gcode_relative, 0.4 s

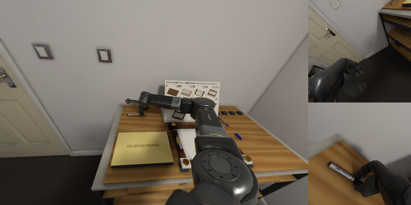R 535 -499 27, 0 0 -100, 72 -69 0, 10, tips 15 34 124, 24 59 125, 6 59 125, -10 40 59, -21 39 53. L 519 404 135, 0 0 -100, -79 61 0, 26, tips 15 -26 124, 23 -67 125, 6 -67 125, -10 -40 66, -21 -39 59. Base. Head -50 30. Camera 100 -69 538, 51 -66 -55, -76 -64 8

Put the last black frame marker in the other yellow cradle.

T1 G91 G1 X0.3 Y2.4 Z18.7 A0.0 B0.0 C0.0 S0.0
T1 M100 (ring) -0.9 0.6 -1.4
T1 M100 (little) -0.5 1.0 -1.0
T2 G91 G1 X0.4 Y-0.2 Z-0.1 A0.0 B0.0 C0.0 S26.6
